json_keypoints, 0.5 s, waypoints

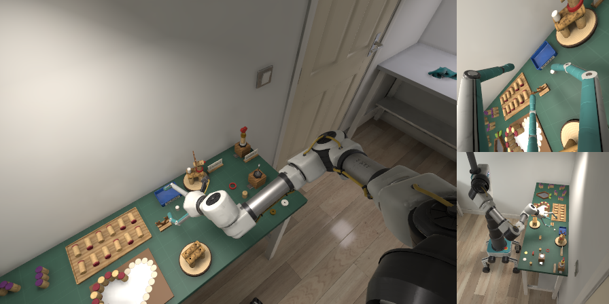R 621 -65 144, 75 11 -65, -65 -9 -76, 93, tips 0 -53 200, 45 27 200, -46 26 200. Base. Camera 163 111 940, 46 -46 -76, -70 -71 0
{"arm": {"points": [530.9, -78.5, 222.3, 657.2, -60.0, 186.4, 584.1, -70.3, 101.1], "thumb": [0.0, -53.2, 199.6], "index": [45.4, 26.6, 199.9], "middle": [-45.8, 25.9, 199.7]}, "base": [0.0, 0.0, 0.000]}

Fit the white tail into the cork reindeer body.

{"arm": {"points": [567.6, -97.1, 207.8, 693.7, -73.4, 174.2, 622.2, -86.5, 87.4], "thumb": [0.0, -52.5, 199.6], "index": [45.6, 26.8, 199.9], "middle": [-46.1, 26.1, 199.7]}, "base": [0.2, -0.2, 0.000]}
